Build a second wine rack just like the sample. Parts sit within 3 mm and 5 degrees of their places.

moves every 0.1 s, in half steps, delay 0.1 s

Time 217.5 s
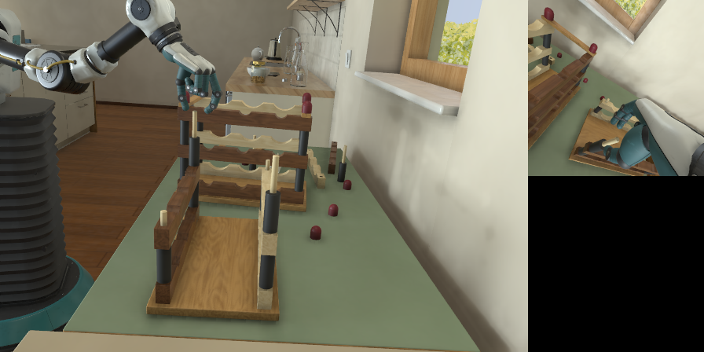C519 R465539490501600500598499482039t515520624i524574626m506574625r490540566l478539559e376531521

R522484603498502501500
R521484606500502500500
R515486596500502500500
R513488585500502500500
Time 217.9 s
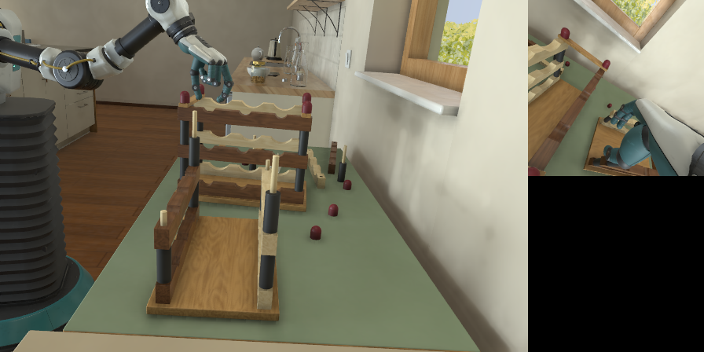C519 R469536509500600500598500480039t515520624i524574626m506574625r490540566l478539559e381530533

R508492568500502500500
R505492551500502500500
R501494530
hold
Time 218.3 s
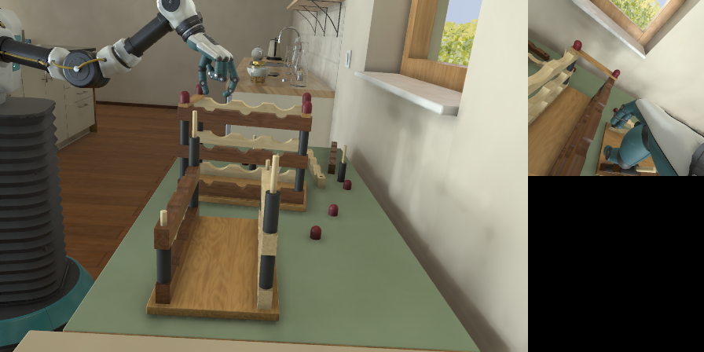C519 R471535521500600500598500479039t515520624i524574626m506574625r490540566l478539559e382530542

hold
hold
B502497505
B507488518
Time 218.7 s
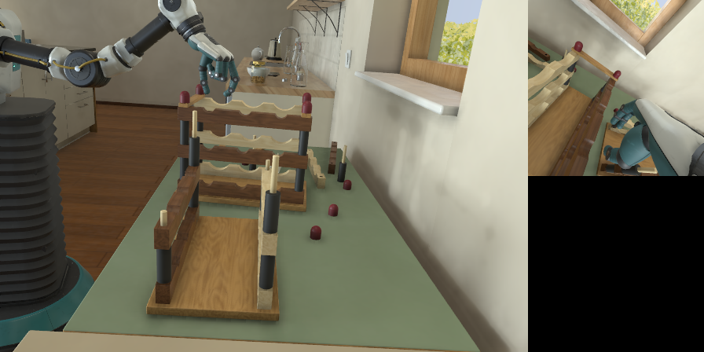C519 R472535522500600500598500479039t515520624i524574626m506574625r490540566l478539559e383530543

B515476536
B522466551
B527460560
B527459560
